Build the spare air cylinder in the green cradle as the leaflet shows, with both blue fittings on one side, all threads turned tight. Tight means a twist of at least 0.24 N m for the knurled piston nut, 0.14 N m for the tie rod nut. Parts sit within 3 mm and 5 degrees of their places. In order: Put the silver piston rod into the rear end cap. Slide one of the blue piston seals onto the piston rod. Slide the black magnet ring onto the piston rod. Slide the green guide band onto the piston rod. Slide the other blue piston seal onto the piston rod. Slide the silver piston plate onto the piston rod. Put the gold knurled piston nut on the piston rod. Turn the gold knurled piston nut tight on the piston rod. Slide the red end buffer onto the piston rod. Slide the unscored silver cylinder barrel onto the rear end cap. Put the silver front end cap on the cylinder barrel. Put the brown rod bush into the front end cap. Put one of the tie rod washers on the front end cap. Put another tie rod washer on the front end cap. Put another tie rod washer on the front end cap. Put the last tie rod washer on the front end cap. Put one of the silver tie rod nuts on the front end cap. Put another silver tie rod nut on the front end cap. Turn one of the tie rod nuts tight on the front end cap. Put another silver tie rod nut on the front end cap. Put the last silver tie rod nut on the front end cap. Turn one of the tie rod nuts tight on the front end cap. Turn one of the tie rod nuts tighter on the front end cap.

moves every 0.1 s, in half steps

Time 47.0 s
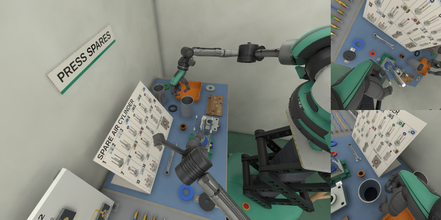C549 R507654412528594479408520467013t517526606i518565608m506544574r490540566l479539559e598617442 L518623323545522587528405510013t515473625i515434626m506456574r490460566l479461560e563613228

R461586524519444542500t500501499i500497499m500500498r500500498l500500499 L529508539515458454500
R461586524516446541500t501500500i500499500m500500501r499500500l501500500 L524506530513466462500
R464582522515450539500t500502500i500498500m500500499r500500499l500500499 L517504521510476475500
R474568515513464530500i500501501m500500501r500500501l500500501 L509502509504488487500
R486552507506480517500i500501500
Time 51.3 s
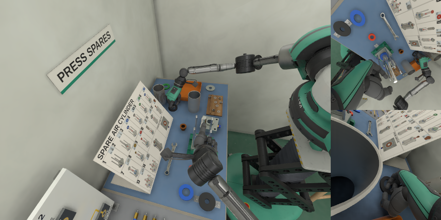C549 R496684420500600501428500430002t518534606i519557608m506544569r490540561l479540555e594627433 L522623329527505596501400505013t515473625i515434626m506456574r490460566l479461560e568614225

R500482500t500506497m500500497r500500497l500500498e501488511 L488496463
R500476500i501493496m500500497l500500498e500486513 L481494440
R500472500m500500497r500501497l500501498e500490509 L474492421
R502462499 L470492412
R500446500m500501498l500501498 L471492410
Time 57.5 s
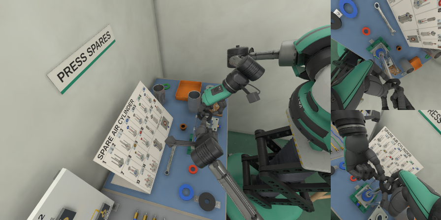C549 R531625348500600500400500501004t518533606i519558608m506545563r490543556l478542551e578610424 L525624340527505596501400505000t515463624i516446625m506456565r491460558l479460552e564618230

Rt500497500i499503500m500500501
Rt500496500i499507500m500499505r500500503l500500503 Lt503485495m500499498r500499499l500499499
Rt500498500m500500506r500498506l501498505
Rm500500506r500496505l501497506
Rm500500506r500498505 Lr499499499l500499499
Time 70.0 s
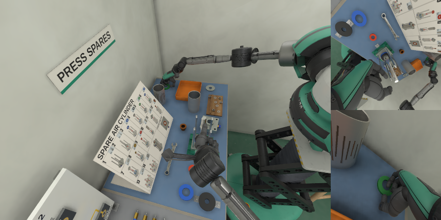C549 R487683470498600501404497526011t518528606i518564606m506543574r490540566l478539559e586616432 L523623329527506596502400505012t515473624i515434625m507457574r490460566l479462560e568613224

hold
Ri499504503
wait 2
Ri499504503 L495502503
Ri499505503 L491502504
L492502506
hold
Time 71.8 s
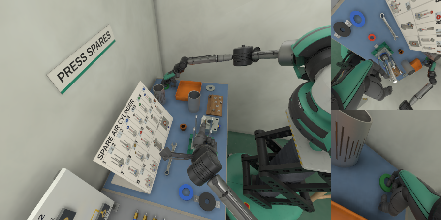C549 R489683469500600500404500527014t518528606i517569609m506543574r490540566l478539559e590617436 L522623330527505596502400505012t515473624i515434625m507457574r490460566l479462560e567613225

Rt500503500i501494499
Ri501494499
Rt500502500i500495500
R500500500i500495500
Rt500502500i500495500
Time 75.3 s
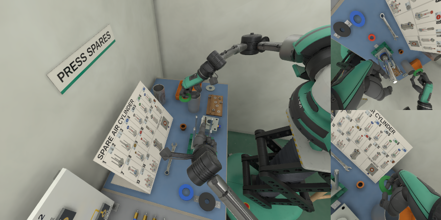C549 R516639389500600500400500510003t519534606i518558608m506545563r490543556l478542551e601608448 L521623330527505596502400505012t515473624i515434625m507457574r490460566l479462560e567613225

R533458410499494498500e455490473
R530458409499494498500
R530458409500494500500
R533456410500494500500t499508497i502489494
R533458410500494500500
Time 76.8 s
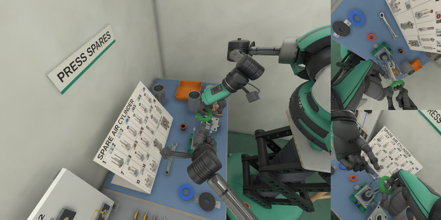C549 R530625348500600500400500501003t518533607i518558609m506545563r490543556l478542551e577603427 L522623331527505596502400505012t515473624i515434625m507457574r490460566l479462560e567614225

L508502530
L507500528
L508500525
L506500521
L505500520
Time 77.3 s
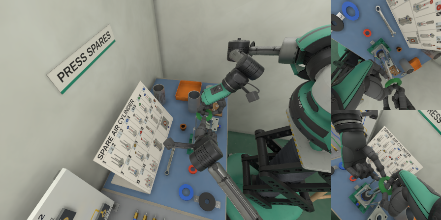C549 R530625349500600500400500501003t518533607i518558609m506545563r490543556l478542551e577603427 L524624338526505596502400505012t515473624i515434625m507457574r490460566l479462560e564616229

L504500516
L503498510
L502498504502500499500
hold
Lt500497500i499501500
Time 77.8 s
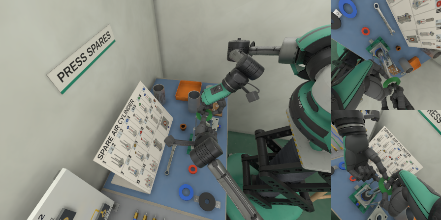C549 R530625349500600500400500501003t518533607i518558609m506545563r490543556l478542551e577603427 L524624340526505596501400505012t515473624i515434625m507457574r490460566l479462560e563617230

Lt500495500i500503500
hold
Lt500496500i500504500
Lt500496500i500504500
hold
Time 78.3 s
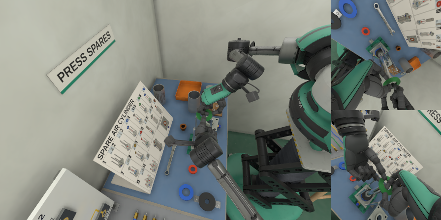C549 R530625349500600500400500501003t518533607i518558609m506545563r490543556l478542551e577603427 L524624340526505596501400505003t515466624i515439625m507457574r490460566l479462560e563617230

Lt500496500i500504500
Lt500496500i500504500
Lt500496500i500504500
Lt500496500i501505500
Lt500499499i500502499
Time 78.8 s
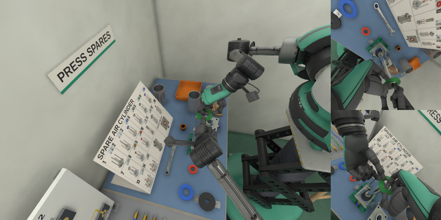C549 R530624349500600500400500502003t518533607i518558608m506545563r490543556l478542551e577603427 L524624340526505596501400505000t515462625i516443626m507457574r490460566l479462560e563617230

Lt500494497i501507497m500500499r500500499l500499499
Lt501488495i502512495m500500497r500500497l500500497
Lt501486495i502513495l501500497
Lm500500497r500500497l501500497
Lm500500497r500500497l501499497
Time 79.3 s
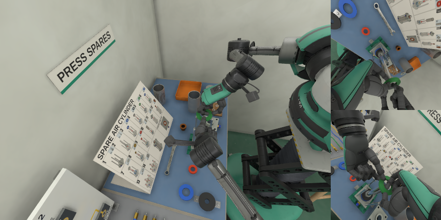C549 R530624349500600500400500501003t518533607i518558608m506545563r490543556l478542551e577603427 L524624340526505596501400505000t515461623i516444625m507457570r490460562l479461556e563617230

Lm500500497r500500497
Lm500500497r500500497l500500498
Lm500500497r500499497l500500498
hold
Lt502488496m500500497r500499498l500499498
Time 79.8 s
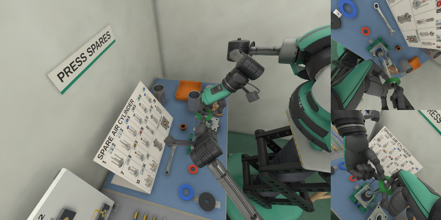C549 R530624349500600500400500501003t518533607i518558608m506545563r490543556l478542551e577603427 L524624340526505596501400505000t515461624i516444625m507456566r490459558l479460553e563617230

L502498499
L504498496
Lm500499498r499499499l500499499
hold
hold
Rt501506497i502492495 Lr500498499l500499500
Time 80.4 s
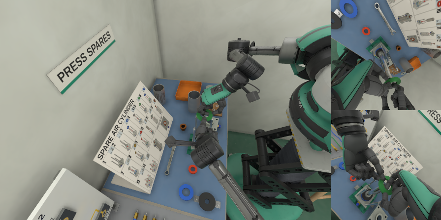C549 R530624348500600500400500501003t517533607i518558608m506545563r490543556l478542551e577603427 L525623340526505596501400505000t515461624i516444625m507455563r490458556l478459551e564617229

Rt500502499i500497498
Rt500499500i500501500
Rt500498500
Rt500498500i500502500
Rt500497500i500503500
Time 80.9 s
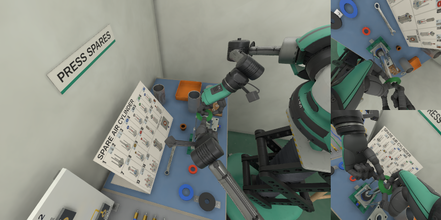C549 R530624349500600500400500501006t517531607i519559609m506545563r490543556l478542551e577603427 L525623339526505596501400505000t515461624i516444625m507455563r490457556l478458551e564617229

Rt500495500i499507500m500499502r500499501l500499501
Rt500495500i499506499m500499505r500499502l501497503
Rt500498499m500498507r500498506l501498505
Rt500501500m500499507r500499504l500499503
R500498500m500500506r500498504l500501504
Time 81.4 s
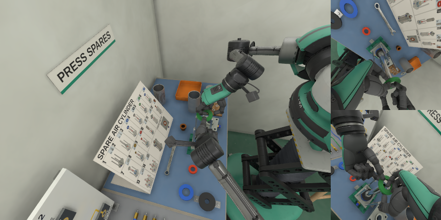C549 R530624349500600500400500501013t517527606i518566608m506543570r490541561l478540555e577603427 L525623339526505596501400505000t515461624i516444625m507455563r490457556l478458551e564617229

R500486500t500501500r500498503l501499504
R502472504r500499503l501499504
R504460516m500500501r500500502
R507454528 L502500499
R510458533r500501501 L501510497
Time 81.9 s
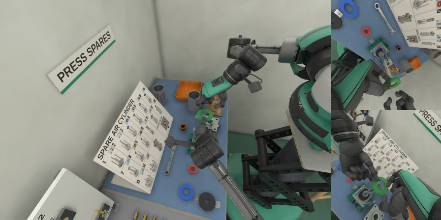C549 R531617352500600500400500501012t517528606i517566608m506543574r490539564l479539559e578600428 L525623339526505596501400504000t515461624i516444625m507455563r490457556l478458551e564617229

R509468536500498500500r500501501e518472531 L502520495
R509484540r500501501e529470544 L503532496
R509498549500496500500e540486549 L502540499
R512506572500494500500 L500552500
R514512596500492500500 L500566500
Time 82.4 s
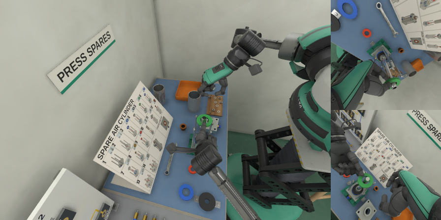C549 R534613365500600500400500498012t517528606i517566608m506543574r490540566l479539559e588596441 L525633338526504596501400504000t515461624i516444625m507455563r490457556l478458551e566619228

R517514606500490500500 L501572502
R517512606502490499500 L500572500
R515512606502490499500 L500574500
R515512606500490500500 L501572497
R516512604500492500500 L501562497
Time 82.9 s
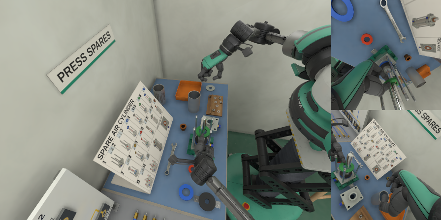C549 R538616395500600500401500489012t517528606i517566608m506543574r490540566l479539559e617598457 L525653338526504596501400504000t515461624i516444625m507455563r490457556l478458551e570625229

R515510597502492499500 L500546500
R512508579502492499500 L500526500
R507506555 L500508500
R503504528500498500500
hold
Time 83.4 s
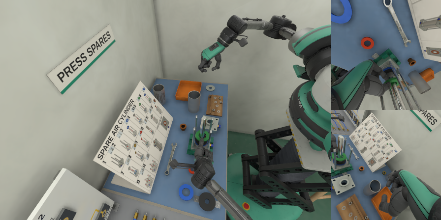C549 R541619413500600500401500484012t517528606i517566608m506543574r490540566l479539559e634594460 L525660339526505596501400504000t515461624i516444625m507455563r490457556l478458551e571627230

hold
hold
L501500502492500502500t501491497i502510497
L501500502486500503500t500493498i501508498
L500498504484500504500t500494498i501507498
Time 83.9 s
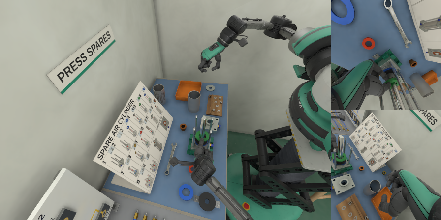C549 R541619413500600500401500484012t517528606i517566608m506543574r490540566l479539559e634594460 L525660339526510596502401510000t515461624i516444625m507455563r490457556l478458551e569626230

L500498504485500505500t501495499i501506498m500500501
L500500504485500505500t501496499i501505498r500501501l501501501e483490506
L500500504484500504500i500504499m500500502r500501502
L502500504484500504500i500503499m500500502r500501502l501501502
L502500504484500504500m500500502
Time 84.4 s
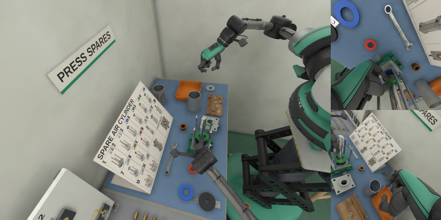C549 R541619413500600500401500484012t517528606i517566608m506543574r490540566l479539559e634594460 L525661340525527593507404526000t515462624i516444625m507455565r490458558l479459552e565624232

L499504503488500504500t501496499m500500502r500500502l500500502
L498508501495500503500
L501506497m500501502
L499502494r500501501
L498500492l501501501
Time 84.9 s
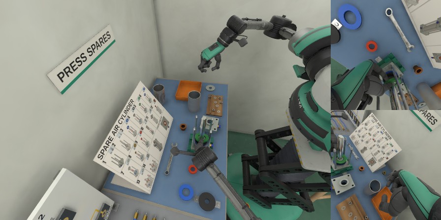C549 R541619413500600500401500484012t517528606i517566608m506543574r490540566l479539559e634594460 L525663339525531592508405530000t515462624i516443625m507456567r490458560l478459554e564624233

L498500492
L499502494
L499506498t500497499i500502499
L499504498t500499500i500501500
L500498496t500501500i500499500
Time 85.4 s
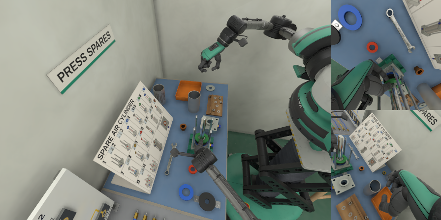C549 R541619413500600500401500484012t517528606i517566608m506543574r490540566l479539559e634594460 L525663338525531592508405530000t515463624i516442626m507456568r490459560l479460555e565624233

L500496496t500502500i500499500
L500496496t500502500i500498500
L498498492t500503500i500497500
L496500488t500504500i499496500
L496502487t500504500m500500502r500500502l500500501
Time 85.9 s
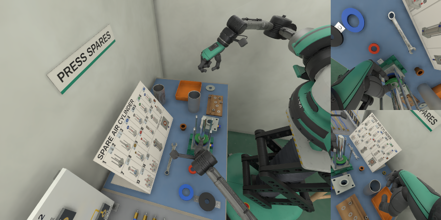C549 R541619413500600500401500484012t517528606i517566608m506543574r490540566l479539559e634594460 L524663336525531592508405530004t515467624i516439625m507456568r490459560l479460555e565623232

L496504484m500501503r500501503l500500502
L494502479m499501504l500501504
L493500472r500501503l500501503
L492500470m500500502l500500502
L494498474m500499502r500500502l500500501
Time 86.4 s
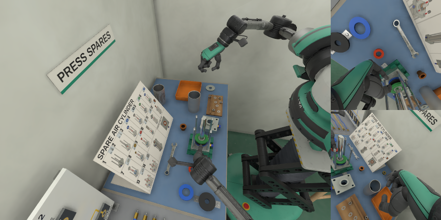C549 R541619413500600500401500484012t517528606i517566608m506543574r490540566l479539559e634594460 L522664330525531592508405530006t515469624i515438626m506457572r490460565l478461559e568621228

L496498484
Lm500499502
hold
hold
L504488512
L505476524
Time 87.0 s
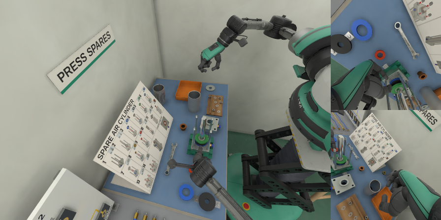C549 R541619413500600500401500484012t517528606i517566608m506543574r490540566l479539559e634594460 L522663329525531592508405530007t515469624i515438626m507456574r490460566l478461559e568620228

L506472530
L507474532499502498500
L510484533
L510496533
L508506525
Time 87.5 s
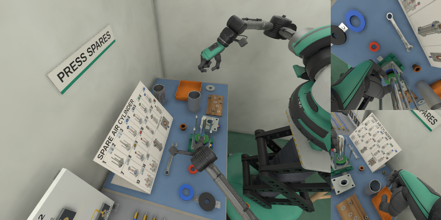C549 R541619413500600500401500484012t517528606i517566608m506543574r490540566l479539559e634594460 L524658338526531591508405530007t515469624i515438626m507456574r490460566l478461559e564623233

L505510515
L502512508
L501512502
L501510502
L500504500
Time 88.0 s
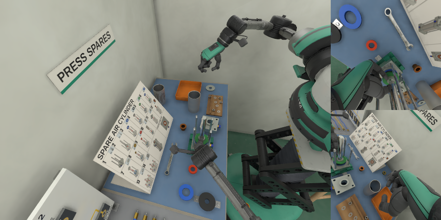C549 R541619413500600500401500484012t517528606i517566608m506543574r490540566l479539559e634594460 L525661340526531592508405530006t515468624i515438626m507456574r490460566l478461559e564624234

L499496489t500501500
L495492476
L491492464
L488496459
L488500459
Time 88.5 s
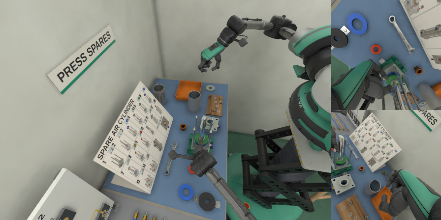C549 R541619413500600500401500484012t517528606i517566608m506543574r490540566l479539559e634594460 L523659333526531592508405530007t515469624i515438626m507456574r490460566l478461559e566621230

L489500465
L495500480
hold
hold
L500498500
L502496499
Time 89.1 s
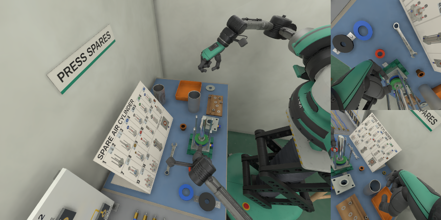C549 R541619413500600500401500484012t517528606i517566608m506543574r490540566l479539559e634594460 L522660328526531592508405530007t515469624i515438626m507456574r490460566l478461559e567619227

L501482497
L499466498
L498452496
L500446496
L500448496
